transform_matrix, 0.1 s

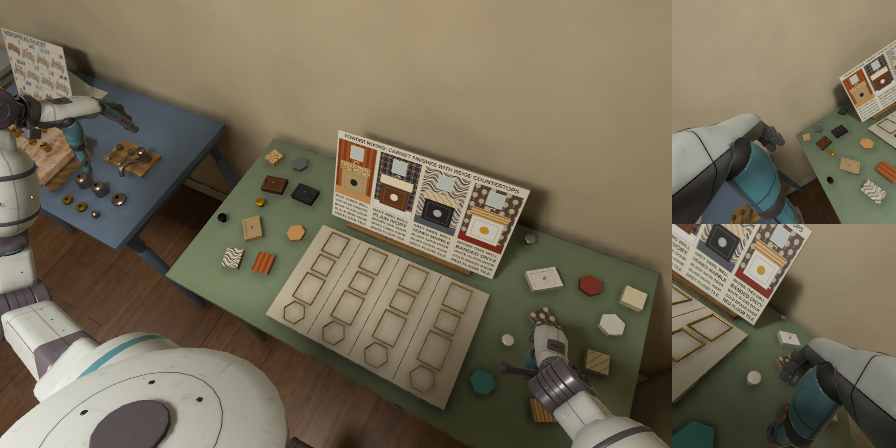R 549 -369 77, -1 -1 -100, 100 2 -1, 69, tips 22 13 153, 34 103 155, 9 102 155. L 438 673 484, 0 0 -100, -100 0 0, 119, tips 21 14 152, 34 -129 154, 9 -130 154. Base. Camera 160 -197 1143, 41 35 -84, 49 -86 -13
right matrix: -0.023 1.000 -0.006 0.549 1.000 0.023 -0.008 -0.369 -0.008 -0.007 -1.000 0.077; gripper: 0.069; thumb: 0.022 0.013 0.153; index: 0.034 0.103 0.155; middle: 0.009 0.102 0.155
left matrix: -0.001 -1.000 0.001 0.438 -1.000 0.001 0.003 0.673 -0.003 -0.001 -1.000 0.484; gripper: 0.119; thumb: 0.021 0.014 0.152; index: 0.034 -0.129 0.154; middle: 0.009 -0.130 0.154
base: 0.000 0.000 0.000

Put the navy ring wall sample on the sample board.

right matrix: -0.005 1.000 -0.004 0.548 1.000 0.005 -0.007 -0.407 -0.007 -0.004 -1.000 0.062; index: 0.034 0.102 0.155; middle: 0.009 0.103 0.155
left matrix: 0.000 -1.000 0.001 0.439 -1.000 0.000 0.004 0.673 -0.004 -0.001 -1.000 0.484; index: 0.033 -0.130 0.154
